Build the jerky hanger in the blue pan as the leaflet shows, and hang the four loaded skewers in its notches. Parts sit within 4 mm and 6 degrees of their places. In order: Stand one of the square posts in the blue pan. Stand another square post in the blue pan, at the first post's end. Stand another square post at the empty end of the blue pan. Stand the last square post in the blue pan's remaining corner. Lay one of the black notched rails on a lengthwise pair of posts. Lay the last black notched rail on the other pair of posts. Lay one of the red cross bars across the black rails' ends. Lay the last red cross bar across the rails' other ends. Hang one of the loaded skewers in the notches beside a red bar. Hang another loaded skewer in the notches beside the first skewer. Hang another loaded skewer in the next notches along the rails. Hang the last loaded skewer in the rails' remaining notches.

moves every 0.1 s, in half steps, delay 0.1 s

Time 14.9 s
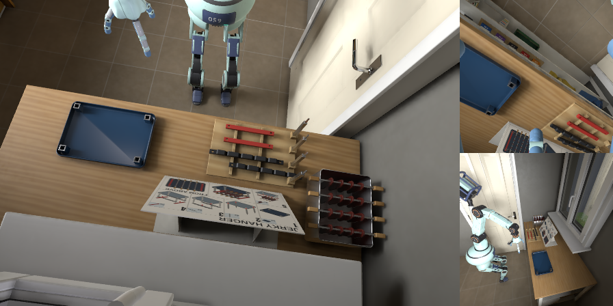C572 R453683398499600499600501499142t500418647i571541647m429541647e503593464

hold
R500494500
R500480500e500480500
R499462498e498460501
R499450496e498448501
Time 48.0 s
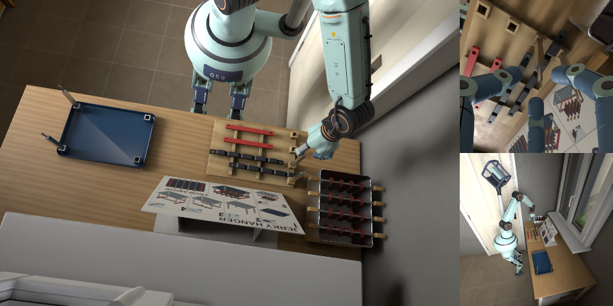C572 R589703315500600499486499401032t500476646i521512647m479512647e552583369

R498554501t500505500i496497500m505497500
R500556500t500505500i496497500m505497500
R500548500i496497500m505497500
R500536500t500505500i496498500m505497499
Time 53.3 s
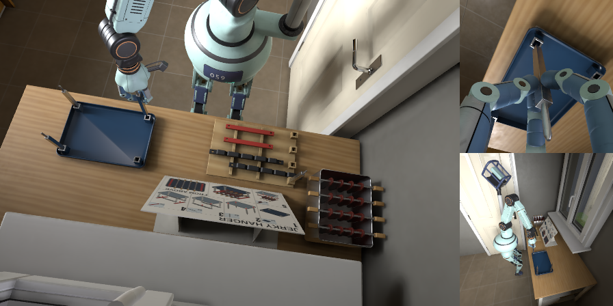C572 R455705356498600495486495401005t500494645i512507646m489505646e498573389

R499524498
R500524500
R500522500t500504498m513497494
R500522500
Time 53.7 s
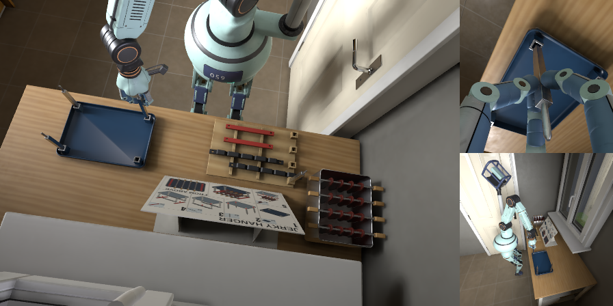C572 R455710355498600495488495401005t500494645i512507646m489505646e495575387

R500524500
R501528502
R501528502
R500528500m514497493
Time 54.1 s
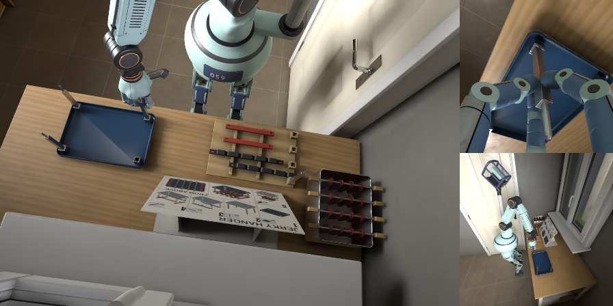C572 R455715355499600495488495401005t500494645i512507646m489505646e491578384

R502522499
R500516500
R500508500
R500504500
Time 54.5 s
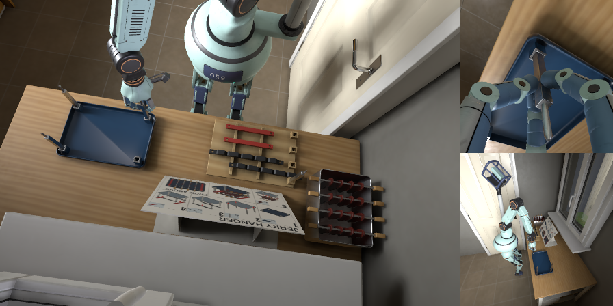C572 R455720355498600495488495401005t500494645i512507646m490505646e488581381

Rt500503498
hold
Rt500502499i490497496m510498495
Rt500501500i497499499m504499499
R500498500t500499500i501501500m499501500
R500480500t500497500i503502500m497502500
R500460500t500495500i504503500m496503500
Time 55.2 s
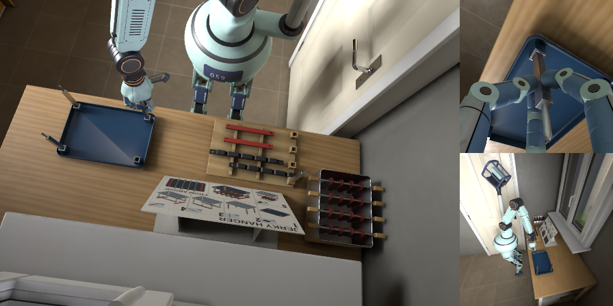C572 R455720355498600495488495401007t500493645i513507647m489506646e489580381

R500434500t500483501i512508500m487508500
R503418497502498499500t500484501i510506500m490506500
R520412491502492499500t500487501i505503500
R543418481500484500500m498502500
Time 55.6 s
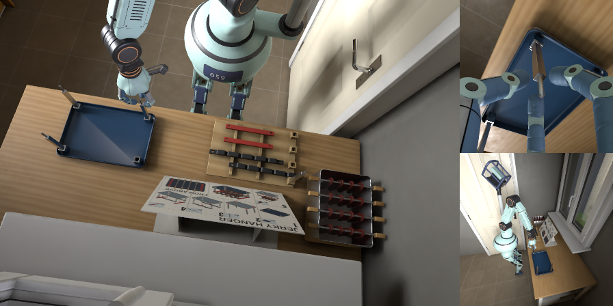C572 R455707355498600495488495401030t500480646i522513647m480511646e497574388

R569436470500476500500
R587458463502470499500
R597478460501466498500
R600488457501464498500
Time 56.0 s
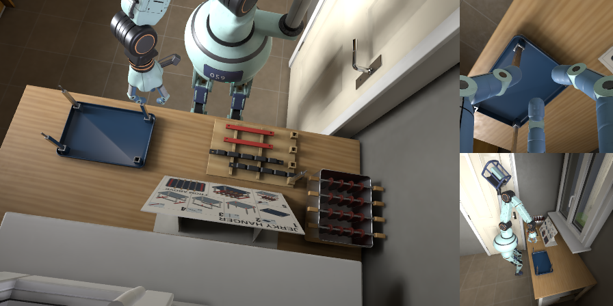C572 R469693349498600496505496400036t500474647i523513646m478513646e511568396

R602496457501464498500
R604502454501464498500
R604506454501462498500
R604508454499464498500
